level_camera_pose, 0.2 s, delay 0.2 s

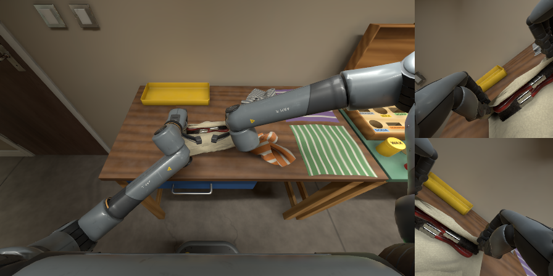R 92 496 470, 0 90 44, -1 -44 90, 0, tips 15 40 123, 24 49 124, 6 45 124, -13 48 121. L -98 495 463, 0 90 44, 0 44 -90, 0, tips 16 -36 124, 24 -50 125, 6 -49 125, -13 -48 121. Base. Head 0 52. Camera 1416, 0 79 62, 100 0 0
R523624367500590544499456590000t500500500i500500500m500500500r500500500 L475624366500590544500544410000t500500500i500500500m500500500r500500500 B500500500 E500500

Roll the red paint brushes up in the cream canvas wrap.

R523624367500591542499458591000t505527487i499482491m500494496 L475624365500591541500541409001t505469486i498519491m500509495 E501500
